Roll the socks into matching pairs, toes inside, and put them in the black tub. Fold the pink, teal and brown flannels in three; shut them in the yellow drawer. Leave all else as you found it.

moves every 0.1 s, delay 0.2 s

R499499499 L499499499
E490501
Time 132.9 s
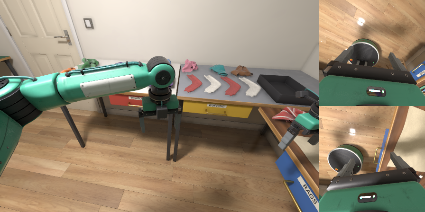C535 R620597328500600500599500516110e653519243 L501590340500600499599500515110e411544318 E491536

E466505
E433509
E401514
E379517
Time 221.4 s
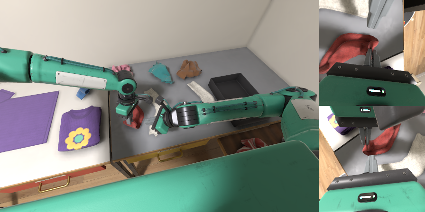C554 R485636327427564524532500595000e617593322 L466641329493597477469476408004e393543312 E488554

hold
hold
R501499501 L501496504494500502500
R502499502 L502493508488500504500
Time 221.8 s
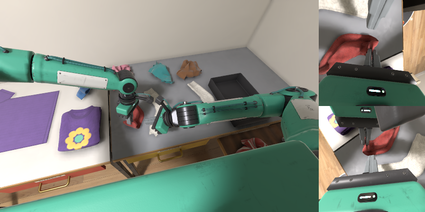C554 R485636327427564525532500595000e617593322 L466641329493597477469476408004e394543312 E488554

R503499503 L504492510485500505500
R503499503 L504493510485500505500
R503498503 L504495509485500505500
R503498502 L504497509486500505500
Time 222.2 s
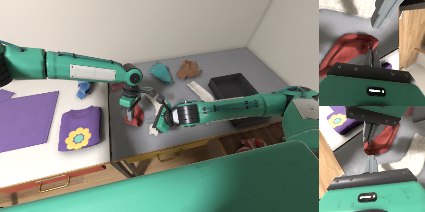C554 R486636328427564524532500595000e618593322 L467638333487591461471459414004e399546315 E488554

R502498502 L504498511487500505500
R502499502 L504500512488501504500e530514509
R503499503 L504502513488500504500
R503499503 L504503512489500504500
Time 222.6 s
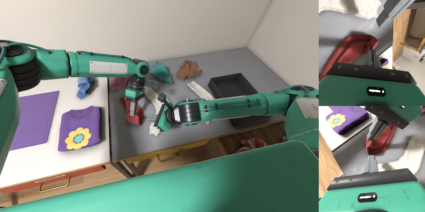C554 R487636330427564525532500595000e619591321 L469637338481580443475440424003e410552319 E488554

R502498503 L503503510489500504500
R502498502 L502503507489500504500
R502499502 L501504504492500503500
R502499502 L501505502495501501500
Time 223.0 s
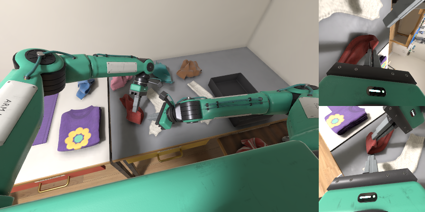C554 R488635331427564525532500595000e621590321 L471638343477569431478428434003e423559322 E488554

R502498502 L500505500496500501500
R502498503 L500506500497500501500
R503499503 L499507500497500501500
R503499502 L499507499497500501500
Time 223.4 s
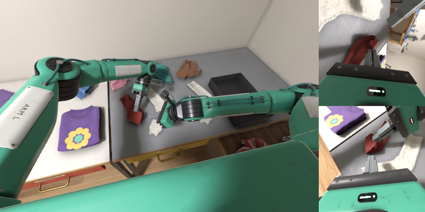C554 R490635333427564524532500595000e622588321 L472641344475561425481421442003e430565322 E488554

R501499501 L499504498498500501500
hold
hold
L500499499
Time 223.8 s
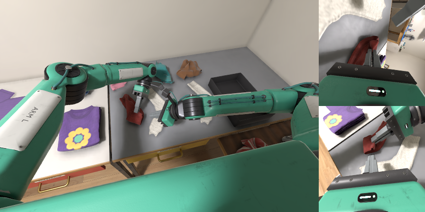C554 R491635334427564525532500595000e623587320 L472644344474557422482418446003e433570322 E488554

hold
hold
R487501502 L499500498
R475502505 L498502497
R472504505e473508516 L497503497
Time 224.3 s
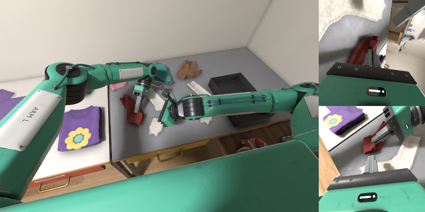C554 R491635334427564525532500595000e623587320 L472644345474557422482418445003e434570322 E488554

R475504505500500500500 L498502497
R481505503
R487506502 L500500497
R492507502
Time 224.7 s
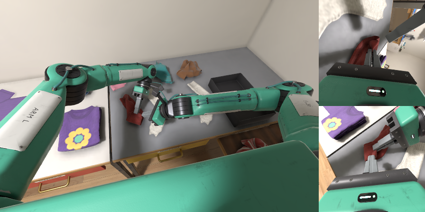C554 R481637337427564524532500595000e613591326 L471645344474557422482418445003e433570322 E488554

R494508502
R496510502 L499499499
R497511501
R498512500
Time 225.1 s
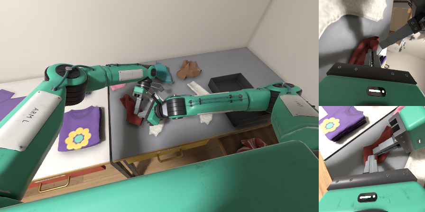C554 R476640338427564524532500595000e609594327 L471645344474558422482418445003e433570322 E488554

R499512499
R499507499
R499502499
hold
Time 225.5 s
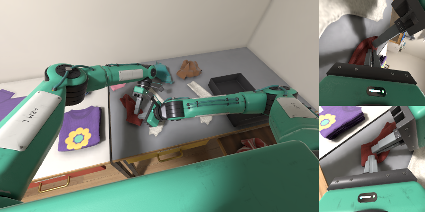C554 R476646339427564524532500595000e608597326 L471645344474558422482418445003e433571322 E488554

hold
L499498498501500500510
L499498497502500499511
L499497497502500499500
L499497498502500499500
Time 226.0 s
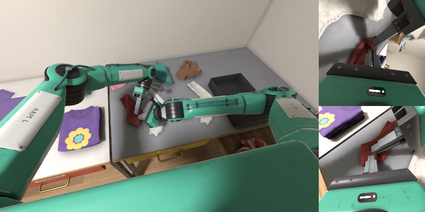C554 R475646339427564524531500595000e607597326 L471645344474558422482418445003e433570322 E488554

L500495502505500499500
L501493505507500498505e497487502
L501491507507500497500
L502491509507500497503
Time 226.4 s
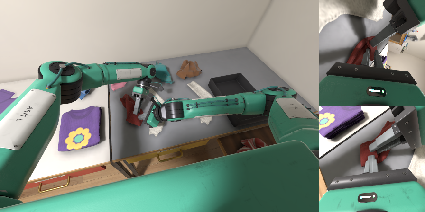C554 R476646339427564524532500595000e608597326 L472644344475562425481421441014e430568322 E488554

L502491508507500498500
L501491506508500498504
L500492502512500496500
L499493499515500495505
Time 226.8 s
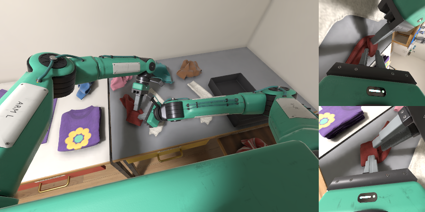C554 R476646339427564524532500595000e608597326 L473641348478570432478429434022e428562322 E488554

Re500499501 L498493497517500494500e472476495
L498493497517500494504e473477494
L497493496517500494500e471480492
L497494494517500494504e472482491
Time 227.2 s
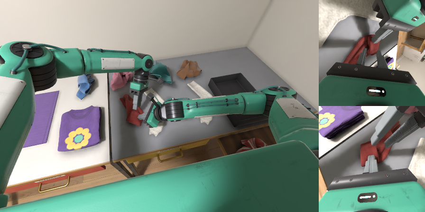C554 R476646339427564524531500595000e608597326 L473638348482582445474442422031e418553321 E488554

L496495492517500494500e474480490
L495495491517500494505e474484489
L495495489517500494500e472486487
L495496488515500495500e477487488
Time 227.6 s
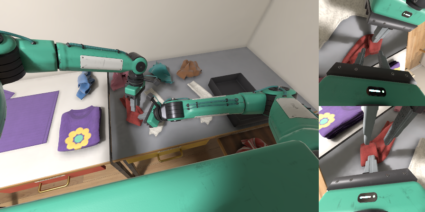C554 R476646339427564524531500595000e608597326 L471636346490595471470470410039e405543317 E488554

L496497492509500497500
L499498497
hold
L500500499500500500500
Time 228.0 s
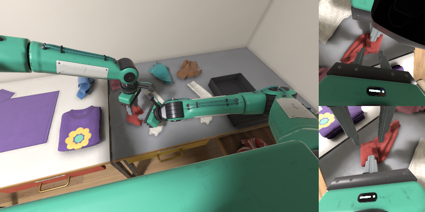C554 R476646339427564524531500595000e608597326 L470634343497600491468490406044e396537312 E488554

hold
L499499497501500500500
L498501490507499498500
L496503482513498496500
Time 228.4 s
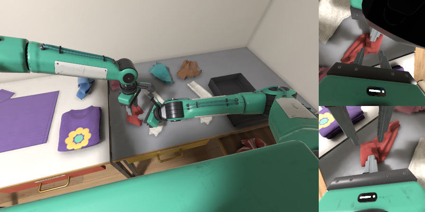C554 R476646339427564524532500595000e608597326 L470634342497600492468491406044e396537312 E488554

L495503478516498495500
L496503479517498495500
L497505482517498495500e487499492
L497505485517498495500
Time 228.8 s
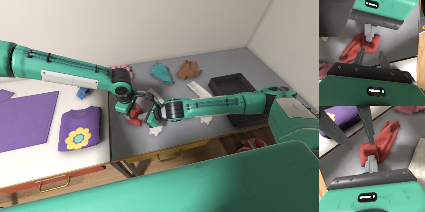C554 R476646339427564524531500595000e608597326 L468636336502600508470508405044e390534309 E488554

L498505488517499495500
L498506490517499495500
L499506493517498495500
L499506496516498495500
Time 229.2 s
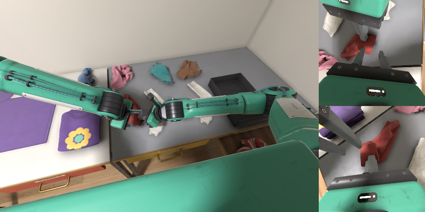C554 R476646339427564524531500595000e608597326 L467638330508594532474533409044e384537305 E488554

L500506499515499496500
L500507500513500497500
L501508501513500497500
L501508503513500496500
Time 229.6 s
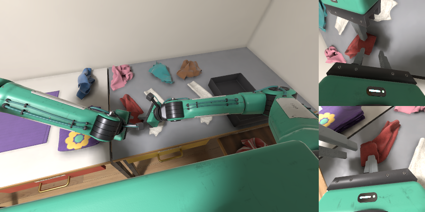C554 R476646339427564524532500595000e608597327 L467641328513585551479553418044e379550303 E488554

L502509505512500496500e493532492
L502509507511500497497e493534490
L502506507507500499500e496524493
L501502506503500500497e499508498
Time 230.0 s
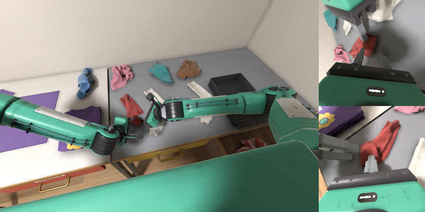C554 R476646339427564524532500595000e608597327 L467645329518572567482570430044e376562301 E488554

L502500507
L502500506500500500497
L502500506
L502500506501500500495
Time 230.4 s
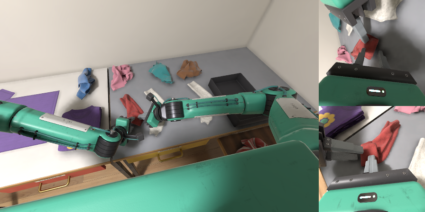C554 R476646339427564524532500595000e608597327 L468647332519567572483574435039e375568300 E488554

L501501505
L501502503500500500495
L501502502
L501502502500500500495
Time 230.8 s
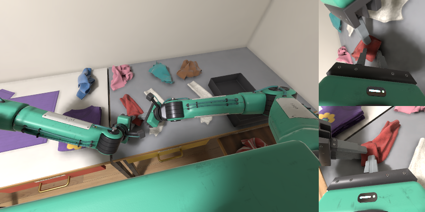C554 R476646339427564524532500595000e608597327 L469647335518567572483574435031e376568300 E488554

L501502503
L502502503500500500495
L501503503
L501502502500500500495
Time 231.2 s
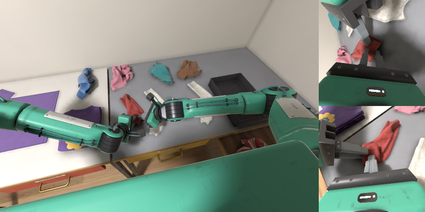C554 R476646339427564524532500595000e608597327 L469648336518567572483574435021e377569301 E488554

L500502502
L501500501500500499497
hold
L500500499500500500497
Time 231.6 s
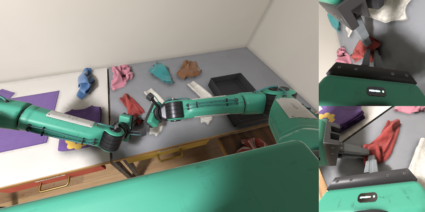C554 R476646339427564524532500595000e608597327 L470649338518567572483574435012e377569301 E488554

hold
hold
R502495497
R505491496
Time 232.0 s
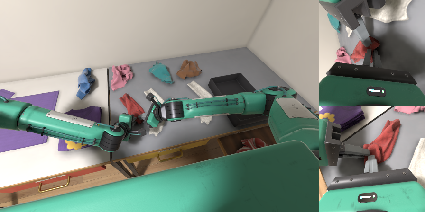C554 R476646339427564524532500595000e608597327 L470650338519567572483574435008e377569301 E488554

R506489497
R506489498500499500500
R507490500500496500500
R507492500500492500500
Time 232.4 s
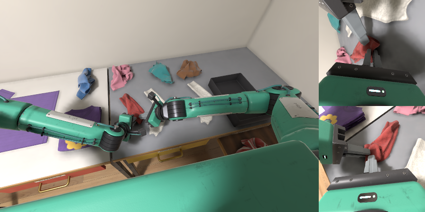C554 R478643338427564524531500595000e609596326 L470650338519567572483574435008e377569301 E488554

R508493501500490500500
R508493502500489500500e506466510
R509492502500489500500e503463511
R509493502500490500500
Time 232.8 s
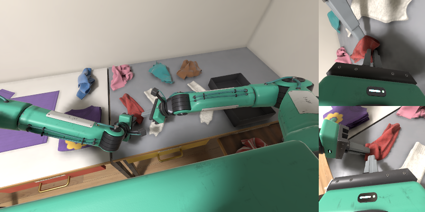C554 R481640339425564516520500598000e613588328 L470650338519567572483574435008e377569301 E488554

R510494502500490500500
R510494503500489500500
R511495504500489500500
R511496505500490499500
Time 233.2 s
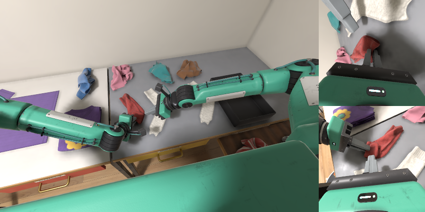C554 R485637340423564504505500600000e615573332 L470650338519567572483574435008e377569301 E488554

R507497503500494499500
hold
hold
R499499498
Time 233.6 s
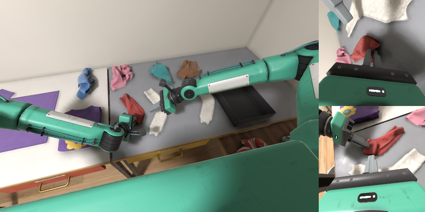C554 R489636343424564496494499600000e614559334 L470650338519567572483574435008e377569301 E488554

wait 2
L502498493495499501500
L504497487490497502500
L504496485488496503500
L504496487487496503500e510482511
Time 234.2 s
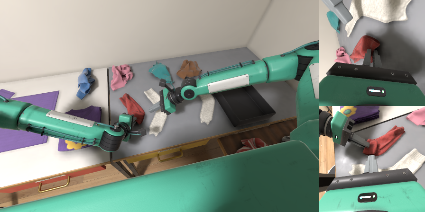C554 R489636343424564495494500600000e614560334 L470649337518569570483572433008e378569301 E488554

L504495489487497502500
L503494492487497502500
L501495494487497503500
L501495496487496503500
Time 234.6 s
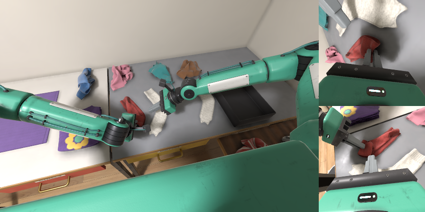C554 R489636342424564495494500600000e614560334 L471648332512581557485558420008e382562305 E488554

L500494499485495502500
L500493501484493501500
L499492503483492500500
L499492505483492500500
